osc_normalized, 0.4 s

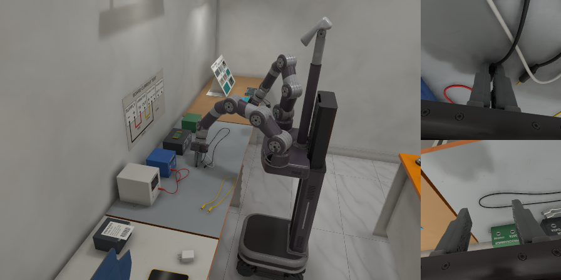R 291 -347 960, 43 0 -90, 0 100 0, 60. L 513 110 817, 4 37 -93, -99 11 0, 9. Base. Camera 71 1585 1869, 21 -84 -50, -97 -25 2

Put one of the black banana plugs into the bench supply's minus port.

[0.000, 0.000, 0.000, 0.000, 0.000, 0.000, -0.28, -0.004, 0.178, 0.259, 0.001, -0.002, -0.275, 1.00, 0.000, 0.000, 0.000]
